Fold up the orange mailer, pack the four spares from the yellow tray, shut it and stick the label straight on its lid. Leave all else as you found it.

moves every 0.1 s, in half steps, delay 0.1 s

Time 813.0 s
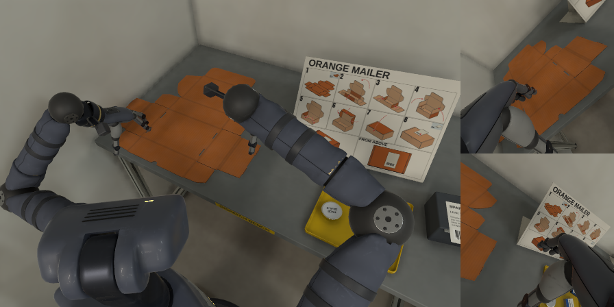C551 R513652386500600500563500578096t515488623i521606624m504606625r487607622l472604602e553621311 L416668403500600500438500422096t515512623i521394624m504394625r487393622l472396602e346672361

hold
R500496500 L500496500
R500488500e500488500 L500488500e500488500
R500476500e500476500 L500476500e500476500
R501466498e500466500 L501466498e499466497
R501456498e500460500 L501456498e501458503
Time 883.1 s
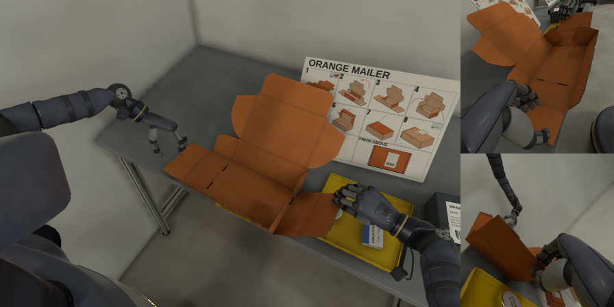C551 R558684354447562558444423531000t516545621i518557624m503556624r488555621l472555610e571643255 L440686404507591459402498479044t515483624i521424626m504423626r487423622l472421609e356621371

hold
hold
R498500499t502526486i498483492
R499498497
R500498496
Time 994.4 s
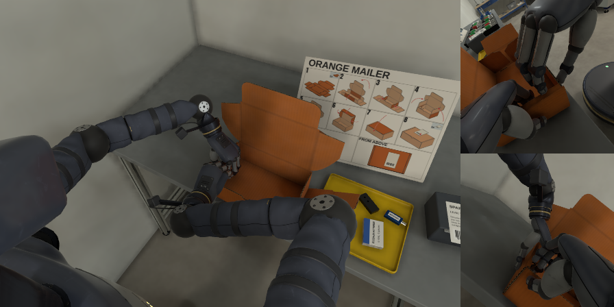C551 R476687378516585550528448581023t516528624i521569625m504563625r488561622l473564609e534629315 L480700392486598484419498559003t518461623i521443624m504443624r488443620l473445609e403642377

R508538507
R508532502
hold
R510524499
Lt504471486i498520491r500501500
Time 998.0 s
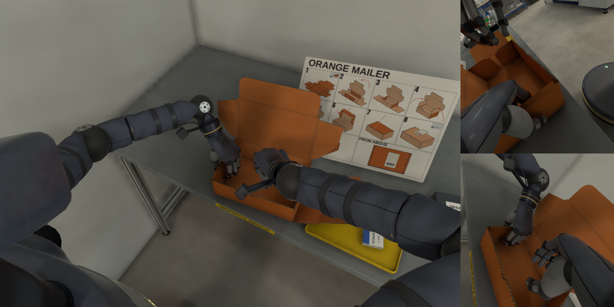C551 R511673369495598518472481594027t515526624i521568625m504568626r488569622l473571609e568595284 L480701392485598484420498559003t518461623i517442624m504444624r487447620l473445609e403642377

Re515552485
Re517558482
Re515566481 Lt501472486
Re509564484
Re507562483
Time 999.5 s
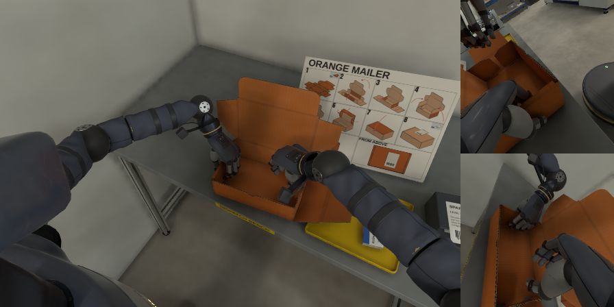C551 R525675370502599517439488578030t515524624i521570625m504569626r487570622l473571609e573619273 L480701392486598484419498559003t518461623i520442624m504444624r488447620l473445609e403642377

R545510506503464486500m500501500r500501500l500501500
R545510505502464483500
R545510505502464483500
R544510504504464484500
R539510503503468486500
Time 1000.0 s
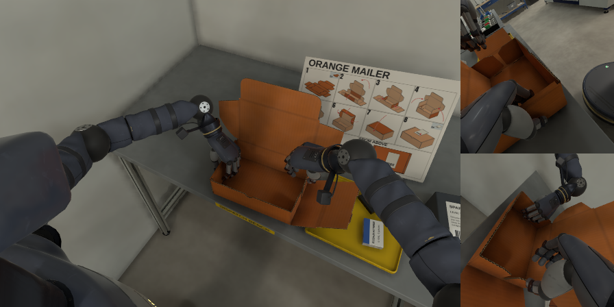C551 R538678371510597521416497554031t515524624i521570625m504570626r487571622l473572609e573621274 L480701392486598484419498559003t518461623i522443624m505444624r488446620l473445609e403642377

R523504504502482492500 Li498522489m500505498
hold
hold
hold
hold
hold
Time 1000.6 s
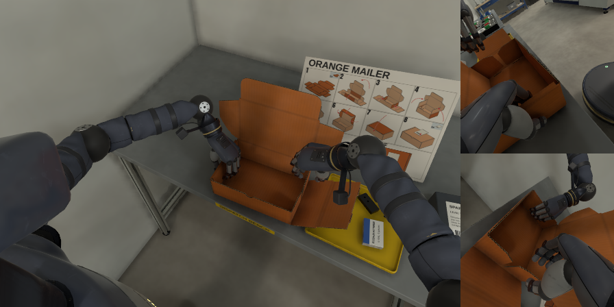C551 R542678372512597523410500544031t515524624i521570625m504570626r487571622l473572609e572623276 L480701392485598484420498559003t517461623i518443624m504444624r488446620l473445609e403642377

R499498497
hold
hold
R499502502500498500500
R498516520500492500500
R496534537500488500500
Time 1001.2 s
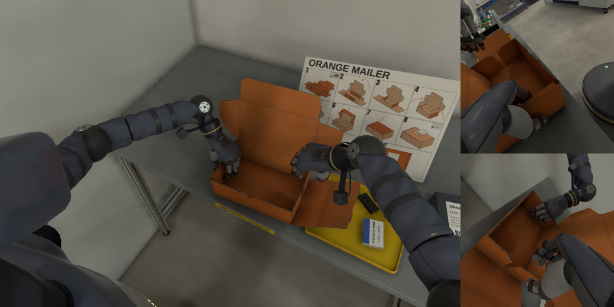C551 R542679372511596524410500543031t515524624i521570625m504570626r487571622l473572609e572623275 L480701392485598484420498559003t517461623i518443624m504444624r488446620l473445609e403642377

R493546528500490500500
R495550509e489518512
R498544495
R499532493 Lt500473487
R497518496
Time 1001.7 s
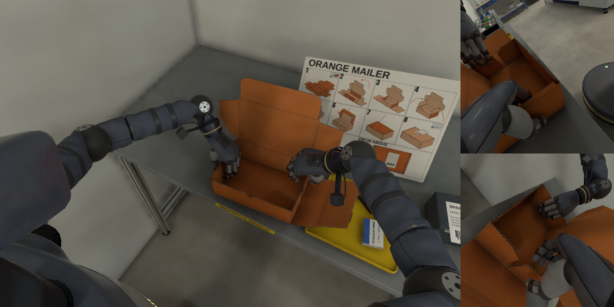C551 R541690376510597524408500538031t515524624i521570625m504570626r487571622l473572609e568628282 L480701392485598484420498559003t517461623i518443624m504444624r488446620l473445609e403642377

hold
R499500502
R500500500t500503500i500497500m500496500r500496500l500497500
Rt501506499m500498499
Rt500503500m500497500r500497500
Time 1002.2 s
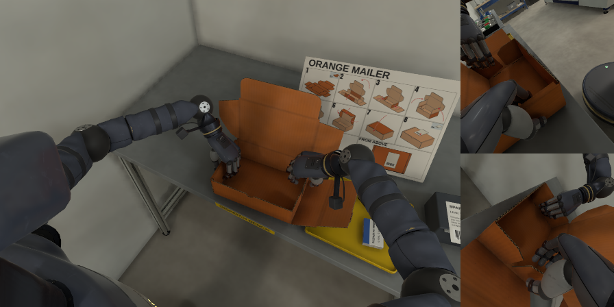C551 R540692376510596524408500538028t515525624i521568625m504568626r487569622l473571609e567630281 L480701392486598484420498559003t517461623i518443624m504444624r488446620l473445609e403642377

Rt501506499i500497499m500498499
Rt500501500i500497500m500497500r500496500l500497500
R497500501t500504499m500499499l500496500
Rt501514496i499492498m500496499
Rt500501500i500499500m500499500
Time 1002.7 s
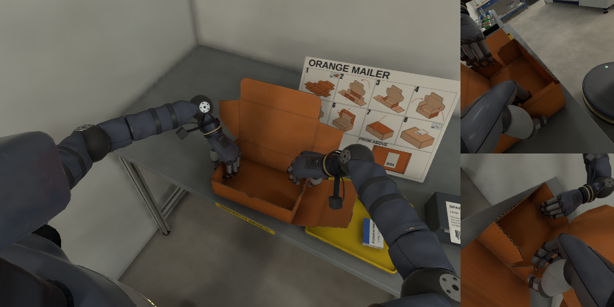C551 R540692376510596524408500538018t515531623i521564625m504565625r487564622l473567609e567630281 L480701392485598484420498559003t517461623i518443624m504444624r488446620l473445609e403642377

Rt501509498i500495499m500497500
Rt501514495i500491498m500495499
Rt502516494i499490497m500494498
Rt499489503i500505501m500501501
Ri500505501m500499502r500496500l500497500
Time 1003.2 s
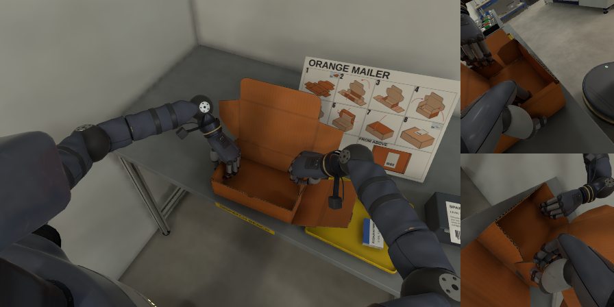C551 R540692376510596524408500538000t516543621i521558624m504559623r488563622l473566609e567630282 L480701392485598484420498559003t517461623i518443624m504444624r488446620l473445609e403642377

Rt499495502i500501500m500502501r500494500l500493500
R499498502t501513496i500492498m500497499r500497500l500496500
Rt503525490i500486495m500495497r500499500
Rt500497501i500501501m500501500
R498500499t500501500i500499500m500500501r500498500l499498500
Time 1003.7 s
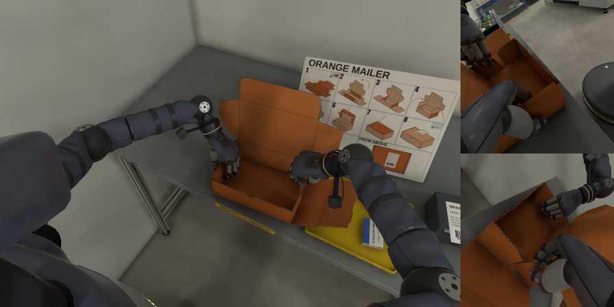C551 R540692376510596524408500538000t516543621i521557624m504557623r487559622l473561609e567630282 L480701392485598484420498559003t517461623i518443624m504444624r488446620l473445609e403642377

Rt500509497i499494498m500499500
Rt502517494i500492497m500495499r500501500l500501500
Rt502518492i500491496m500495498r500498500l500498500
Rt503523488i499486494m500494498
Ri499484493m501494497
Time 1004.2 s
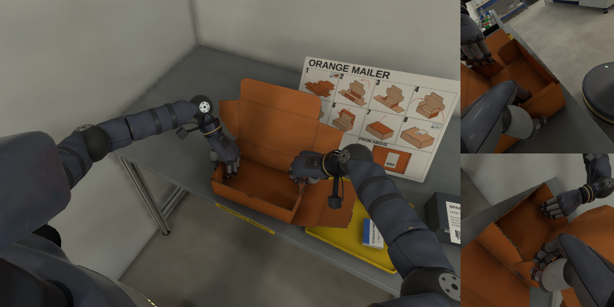C551 R540692376510596524408500538000t516544621i521558624m504556624r487557622l472559609e567630282 L480701392485598484420498559003t517461623i518443624m504444624r488446620l473445609e403642377

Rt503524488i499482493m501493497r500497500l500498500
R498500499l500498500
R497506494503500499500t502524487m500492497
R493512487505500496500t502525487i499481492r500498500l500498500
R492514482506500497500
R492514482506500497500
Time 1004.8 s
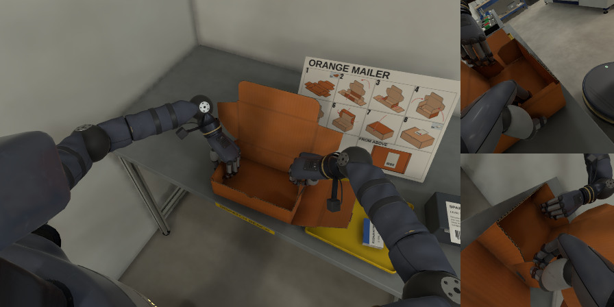C551 R539693375512596527408501538000t517544622i522557625m504555624r487553622l472555609e569630279 L480701392485598484420498559003t517461623i518443624m504444624r488446620l473445609e403642377

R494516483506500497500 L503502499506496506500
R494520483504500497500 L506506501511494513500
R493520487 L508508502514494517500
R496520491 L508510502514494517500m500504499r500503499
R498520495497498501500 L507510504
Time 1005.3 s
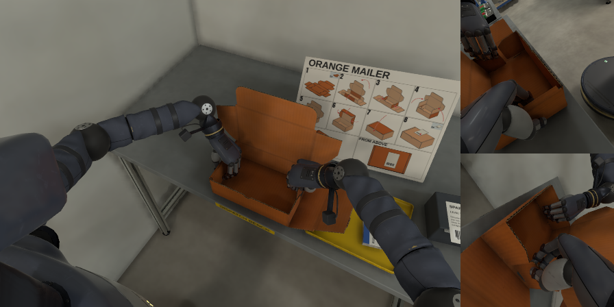C551 R538693372514594532408500539000t516544622i522557625m504554624r487552622l472555609e570631275 L480701392479597490418488556003t517463624i518445623m504445624r488446621l473445609e404640378

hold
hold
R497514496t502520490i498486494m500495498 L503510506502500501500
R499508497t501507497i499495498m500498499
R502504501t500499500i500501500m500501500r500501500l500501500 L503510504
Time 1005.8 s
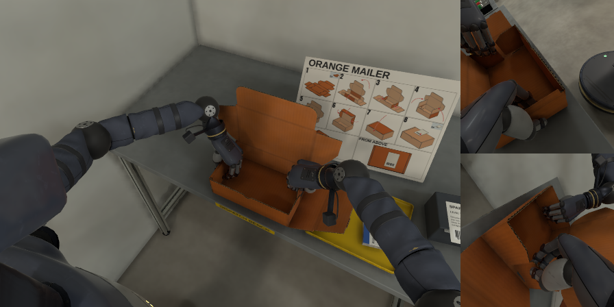C551 R538693372513594533408500539000t516544622i522557625m504554624r487552622l472555609e570631275 L481701392475597493418483555004t516464624i518446623m504445624r488446620l473445609e405640378

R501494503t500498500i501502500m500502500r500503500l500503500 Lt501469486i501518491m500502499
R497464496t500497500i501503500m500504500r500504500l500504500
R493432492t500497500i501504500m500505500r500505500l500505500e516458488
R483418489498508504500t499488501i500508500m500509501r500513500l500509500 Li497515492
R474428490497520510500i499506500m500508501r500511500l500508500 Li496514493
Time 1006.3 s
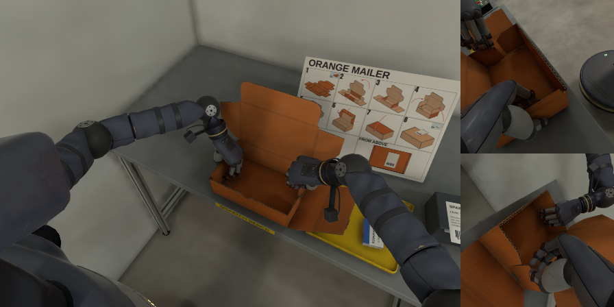C551 R537684370513594531408500539006t516539622i523562625m504559624r487557622l472560609e573624273 L481701393475597494418482555004t518464624i523446623m504445624r488446621l473445609e405640378

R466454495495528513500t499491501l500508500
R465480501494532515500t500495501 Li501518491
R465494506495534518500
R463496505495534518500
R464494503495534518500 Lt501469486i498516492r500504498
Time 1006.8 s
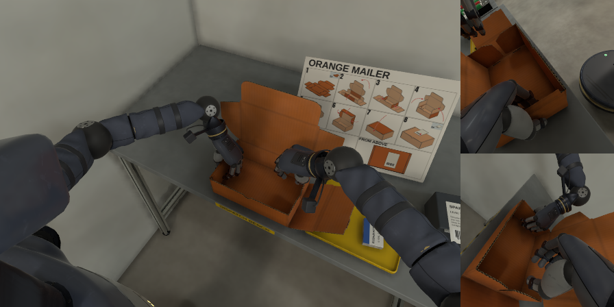C551 R528675369509596525420492560024t515528624i522567625m504566625r487567622l473569609e574621272 L481701393475597494418482555004t517464624i521446623m504444624r488446621l473445609e405640378

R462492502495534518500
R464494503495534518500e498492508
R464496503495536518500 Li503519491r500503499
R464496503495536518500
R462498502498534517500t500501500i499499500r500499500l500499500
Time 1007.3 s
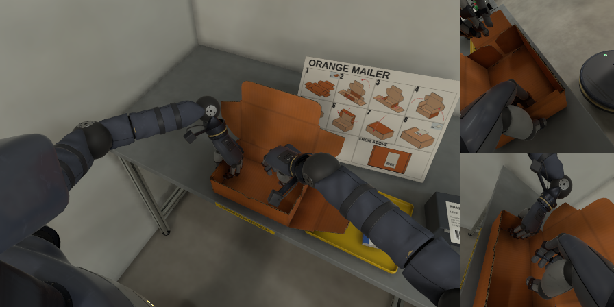C551 R518673369501598519445485582024t515527624i522567625m504566625r487567622l473569609e573619274 L481701392475597494418482555004t516464624i518445623m504444624r487446620l473445609e406640378

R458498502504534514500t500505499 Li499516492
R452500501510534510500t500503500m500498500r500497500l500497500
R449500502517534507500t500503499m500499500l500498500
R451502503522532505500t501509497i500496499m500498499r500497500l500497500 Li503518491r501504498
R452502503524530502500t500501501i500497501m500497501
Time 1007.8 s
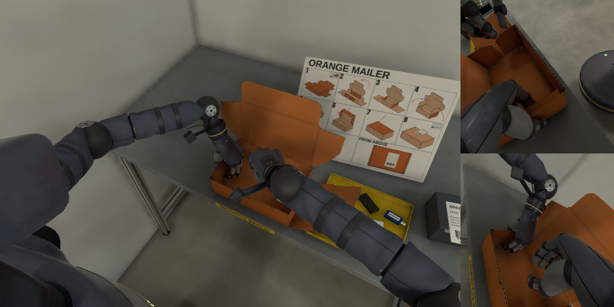C551 R506673370496597525475475593020t515530624i521566625m504565625r487565622l473567609e570629277 L481701392475597494418482555004t515463624i517445623m504444624r487446621l473445609e406640378

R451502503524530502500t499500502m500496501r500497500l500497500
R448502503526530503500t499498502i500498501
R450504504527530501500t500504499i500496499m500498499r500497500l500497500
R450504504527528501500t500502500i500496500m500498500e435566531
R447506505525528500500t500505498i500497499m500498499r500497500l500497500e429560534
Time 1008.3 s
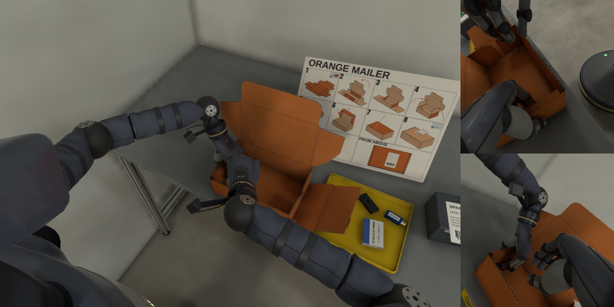C551 R493673371504588547501453588012t515533624i521561626m504561625r487561622l473563609e558649282 L481701392475597494418482555004t516463624i517445623m504444624r487446620l473445609e406640378

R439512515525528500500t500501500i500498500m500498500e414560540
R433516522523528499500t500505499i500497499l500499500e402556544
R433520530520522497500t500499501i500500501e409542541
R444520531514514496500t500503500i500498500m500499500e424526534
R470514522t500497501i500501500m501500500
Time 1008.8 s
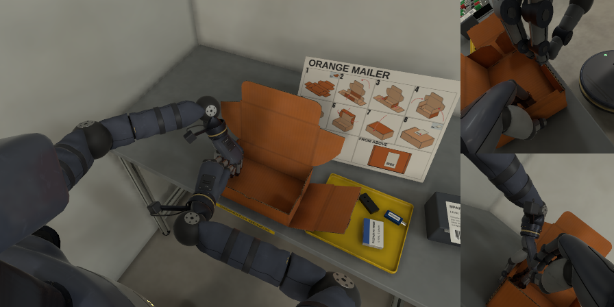C551 R477675376518576562521436574004t515538623i521557625m504558625r487558622l473560609e537663292 L481701392475597494418483555004t515463624i517445623m504444624r487446620l473445609e406640378

R491506509503502499500
Lt503469485
Rt500499500
Rm499500500
hold
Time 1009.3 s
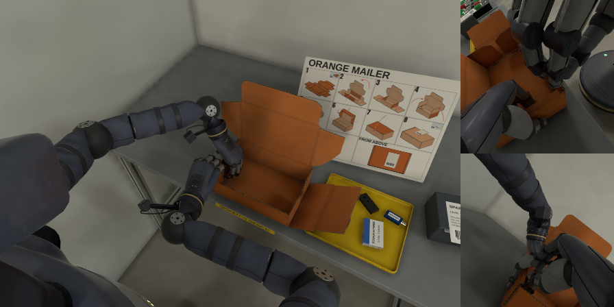C551 R473677378521574564522433571007t515536624i521558625m504558625r487558622l473560609e531665295 L481701392475597494418483555004t516463624i517445623m504444624r487446620l473445609e406640378

R503502504
hold
R503502504
hold
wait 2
R502512496
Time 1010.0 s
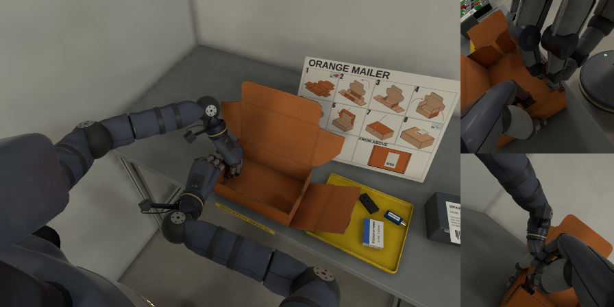C551 R473677379520574564522433571007t515536624i521558625m504558625r487558622l473560609e531665295 L481701392475597494418483555004t516463624i517445623m504444624r487446620l473445609e406640378

R501524494
R500532491499502502500
R499530493
R503530499
R505528507e501500498 Lt504469485i503517492m500502500
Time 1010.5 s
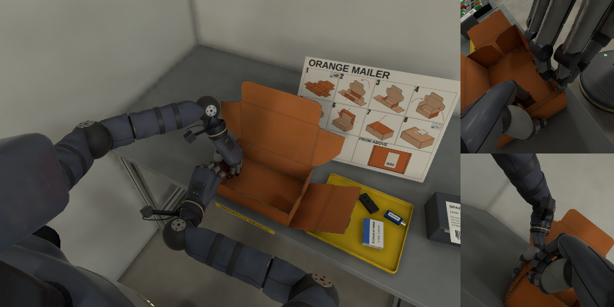C551 R473683377521574564523433571007t515536624i521558625m504558625r487558622l473560609e530667292 L481701392475597494418483555004t516463624i517445623m504444624r487446620l473445609e406640378

R507518516
R510504519
R507488513
R504476509
R506476515
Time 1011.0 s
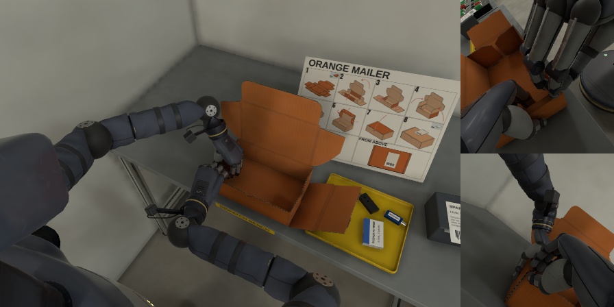C551 R475684379520574564523433571009t515534625i521558625m504558625r487558622l473560609e531667293 L481701392475597494418483555004t516463624i517445623m504444624r487446620l473445609e406639378

R511488522t500503500
R511506522t500502500
R509520516
R508522511t500504499
R510520510499502497500
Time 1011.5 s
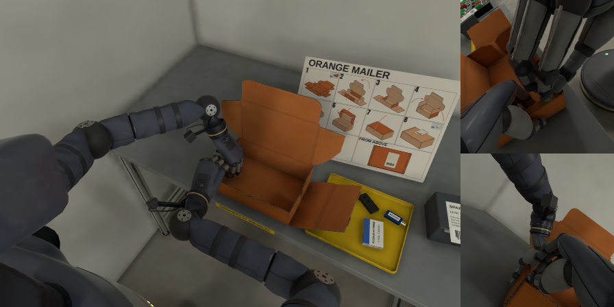C551 R475682382520574564523433571008t515535624i521558625m504558625r487558622l473560609e531666294 L481701393475597494418482554004t514463624i517445623m504444625r487445620l473445609e406639378

Lt507469485m500503498
hold
Rt501501500
R511522513
R511528513
R511532513t501500501
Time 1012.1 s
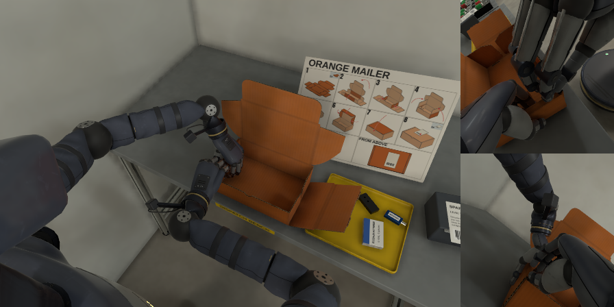C551 R475683382520575564523433571006t515537624i521558625m504558625r487558622l473560609e531666293 L481701393475597494418482554004t514463624i517445623m503444624r487445620l473445609e406639378

R512534516
R514536517t500495502
R515540518t499492503
R517542519t499489504 L499510493496500503500
R519542520t498485505 L499510493t509468485
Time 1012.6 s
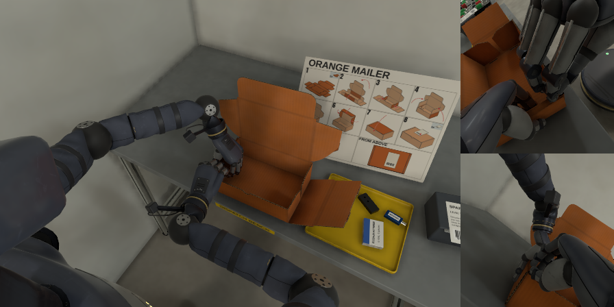C551 R474685381520574564522433570000t517545621i521558625m504558625r487558622l473560609e530667293 L481701393476597495418482554004t514464624i517445623m503443624r487445621l473445609e406639378

Rt498482505 Lt506466482i503512495m501507496r501503499
Rt497478506i500499500
Rt497476506
Rt497474507
R505502507498500499500t496471507
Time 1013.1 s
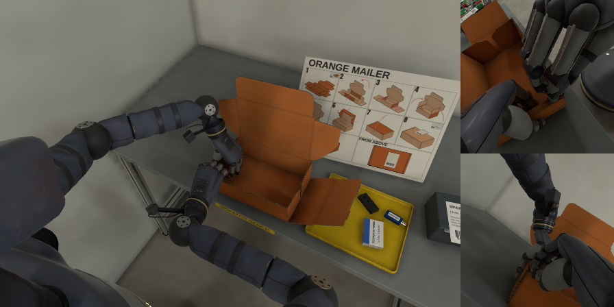C551 R474686381519573565522432570000t517547620i521559625m504558625r487558622l473560609e530668292 L481701394476597494418482554004t513463623i518444623m503443624r487444621l473445609e406639378

R511490509496502498500t496469507
R518482508494500499500t498471505 Lt506468484i501514494m501507497
R538470493489490499500t499478502e552472492
R552456481486474501500t498485501e589452479
R562458475486466501500t499494500e607440463
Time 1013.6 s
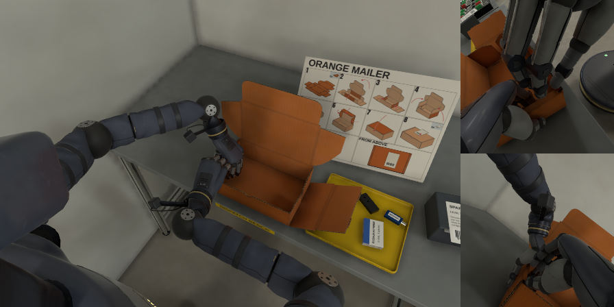C551 R478680381518576563520435573021t514522627i521558625m504558625r487558622l473560609e535665292 L481701393475597493418483555004t515462623i519443624m504443624r488444621l473445609e406640378

R565468477486464501500t501514498
R570476477488462500500t502519497
R578478474492462502500t502517497
R587482470495460502500e593414410
R595482468497460501500e581406407
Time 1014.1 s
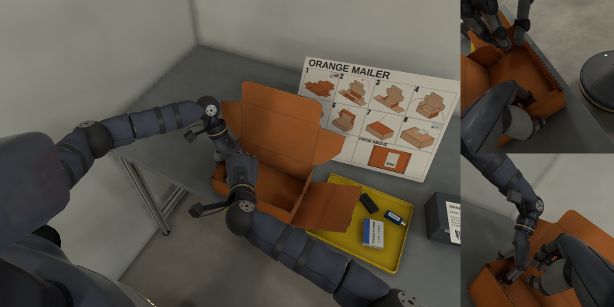C551 R497671374496583556492444582010t515533624i521558625m504558625r487558622l473560609e566643273 L481701393475597493418483555004t515462623i519443624m504443624r488444621l473445609e406639378

R598484467499460502500e565400410
R598486467499460502500
R597486469499460502500
R597486469499462502500t500499500i500501500m500501500r500502500l500501500
R603492463501466503500
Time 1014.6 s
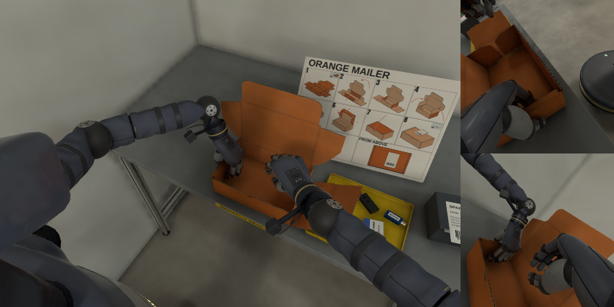C551 R519668365478583551466444576008t515535624i521558625m504558625r487558622l473560609e577621256 L481701393475597493418483555004t515462623i519443624m504443624r488444621l473445609e406639378

R606502453501470503500t500497500i500503500m500503500r500503500l500503500
R603514445503476504500
R601524441503480504500t500496500i500504500m500504500r500504500l500504500
R596528438502482505500e503520465
R593528439503484506500t500496500i500504500m500504500r500504500l500504500e503528470
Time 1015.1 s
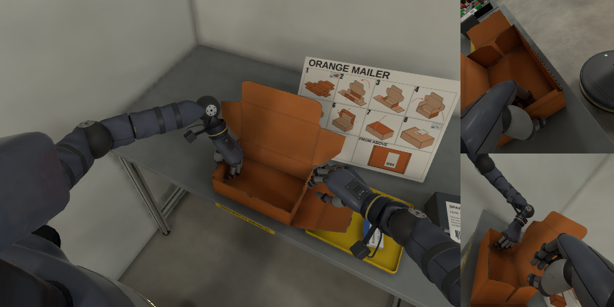C551 R545668352463580547451440563014t515532624i521561625m504562625r487562622l473564609e579606248 L481701393475597493418483555004t515462623i519443624m504443624r488444621l473445609e406639378

R596530438504484505500
R595532440504484505500t500497500i500503500m500503500r500503500l500503500 Lt504469485i501516494
R582542447509488509500
R565550456511490513500
R538538473509494509500
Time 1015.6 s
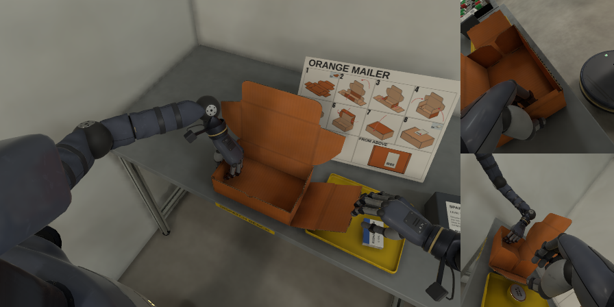C551 R568675336452575546447433552024t515528624i521566625m504566625r487567622l473569609e579614244 L481701393475597493418483555004t515462623i521443624m504443624r488444621l473445609e406640378

R514516492
hold
Li499516492
hold
hold
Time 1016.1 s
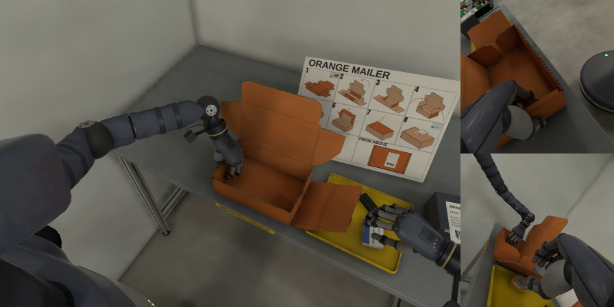C551 R573679332448571548448429548024t515527624i521566625m504567625r487567622l473569609e579619247 L481701393475597493418483554004t515462623i522444624m504443624r488445621l473445609e406640378

hold
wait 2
R486526508507502508500 L497510496504500509500
R473550515513502514500 L499510497509500516500
R472562517512502511500
R477558517508502507500 L498510499503500506500
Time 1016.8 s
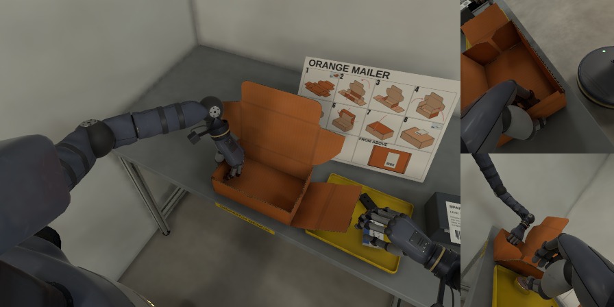C551 R569686334444565552453424545024t515527624i521567625m504567625r487567622l473569609e578624250 L481701393469595497419475553004t516463624i522444623m504444624r488445621l473445609e407639378

R473542515
R470522518t500496500i500504500m500504500r500504500l500504500
R465494522495494493500e504480514
R457476529489486487500t500496500i500506500m501507501r500504500l500504500
R453468536485484485500t500494500i501509500m501510501r500505500l500505500 L505510496497502501500t502467484i498515493r501503499
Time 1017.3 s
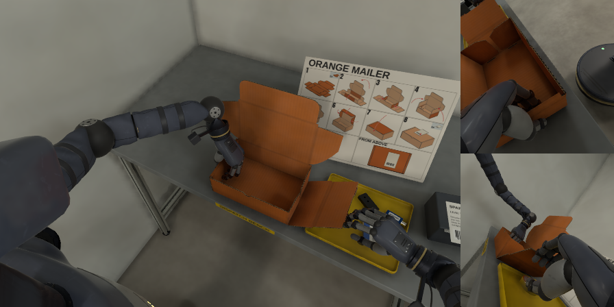C551 R564689338444563553453423542030t515524624i521569625m503569624r487571622l473572609e576629254 L480701393468595498419474553004t516464624i522445623m504444624r488445621l473445609e408638378

R451474535484484487500m501509502l500505500
R449486534489488491500t500493500i500507500m501509501r500507500l500507500
R462480527i500503500m501507501
R463490521t500492500i500506500m501511500r500508500l500505500
R460496523t500495500i500503500m500507500r500504500l500504500
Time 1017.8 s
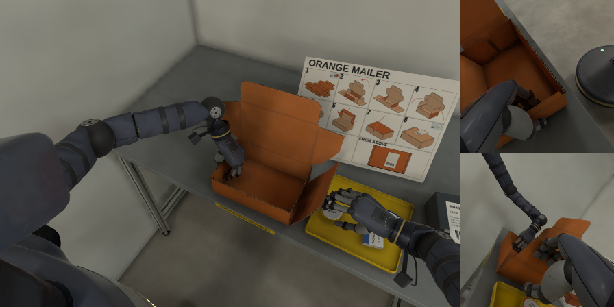C551 R552683345444571543444429543049t515516624i521579625m505583626r487579622l473581609e577621257 L481701392468595497419475554004t516464624i521445623m504444624r488445621l473445609e408638378

R456502526498500499500t500492500i500507500m500509499r500507500l500505500
R457508524497500496500
R472508517
Rm499501500
Rm499499500l500501500
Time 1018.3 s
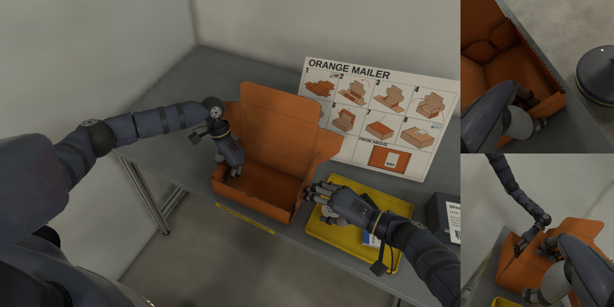C551 R543684350445572542443431544067t515507624i521586625m505592625r487586622l473586609e577621260 L481701392468595497419475554004t516464624i521445623m504444624r488445621l473445609e408638378

Rm499498500
Rm499497500
Rm500497500l500501500
Rm500497500
R495502509498494499500m500497500l500501500 Lt501467484m501505498
R489502517496488498500
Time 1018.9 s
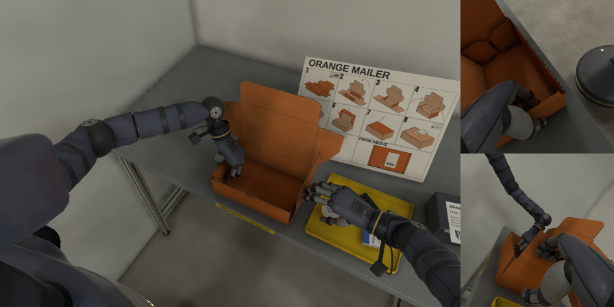C551 R543684350445572542443431544065t515507624i521586625m504588625r487586622l473588609e577621260 L481701392468595497420475554004t516464624i521445623m504444624r488445621l473445609e408638378

R484504521497488496500
R483508518497492494500
R482510515493496492500i499500501e495488522
R481512514492498489500e496482520
R483514511488500480500
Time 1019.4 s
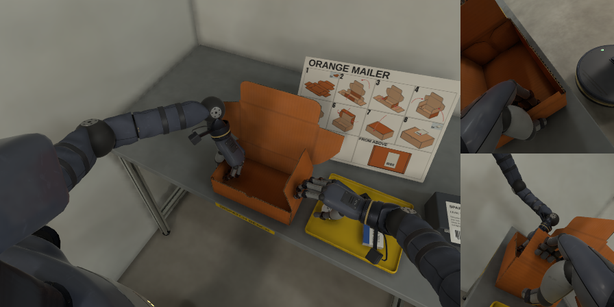C551 R539685354445576535436435541064t515507624i521586625m504586625r487586622l473589609e575620267 L481701392468595497419474554004t516464624i521445623m505444624r488445621l473445609e408638378

R485518510483500472500
R489516508481500469500e499464511
R493512505479500468500i500497500e498464512
R495510504479500468500i500497500m500500501e495464518
R494512506481500469500e491462525
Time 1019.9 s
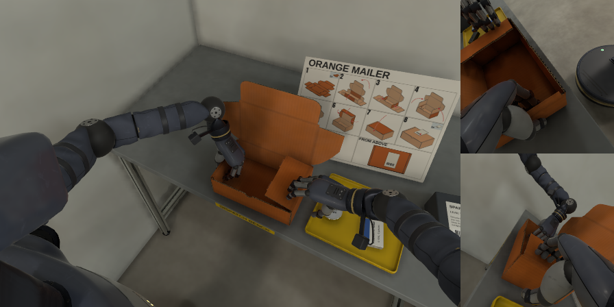C551 R536688355468592520422462550065t515507624i521587626m504587624r487586622l473589609e574609272 L481701392468595497419475554004t516464624i521445623m505444624r488445621l473445609e408638378

R495510504487502479500i500498499m501499501e493472517
Rm501499501
R502506501497500496500
Ri501499500m500498501
hold
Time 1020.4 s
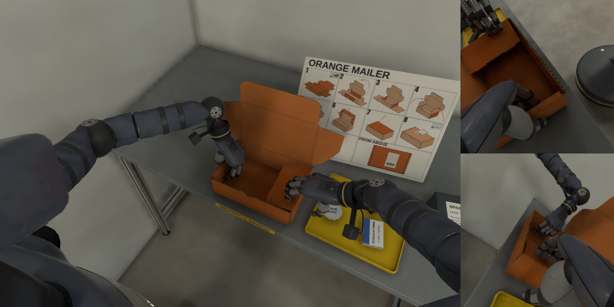C551 R536688356477596515419472552064t515507624i521585625m504587625r487586622l473589609e574606274 L481701392468595497419475554004t516464624i521445623m505444624r488445621l473445609e408638378

Ri500500501
Ri500501500
Rm500498500
R497508505498496499500i500502500m500499500r500501500l500501500
R486508517496490498500e490512526
R475512525493486492500t500502500i500498500m500498500r500499500l500499500e483510539
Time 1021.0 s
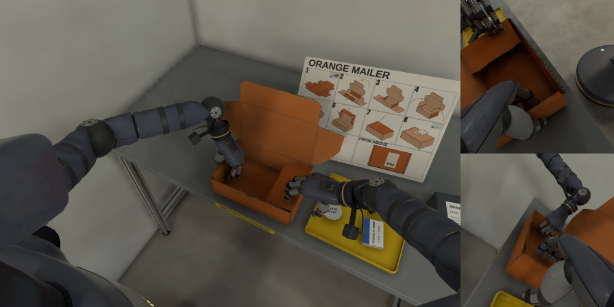C551 R535689356477596515419472551064t515507624i521586625m504586625r487587622l473589609e573606274 L481701392468595497419475554004t516464624i521445623m505444624r488445621l473445609e408638378

R470518525489490483500m500497500l499500500
R473522520487496477500t500505500i500495500m500499500r500496500l500496500
R483520514490498481500i500499500r500494500l500494500e479482534
R493520505493500487500t500507500i500498500m500499500e489500519
R499520502496500491500e494504511
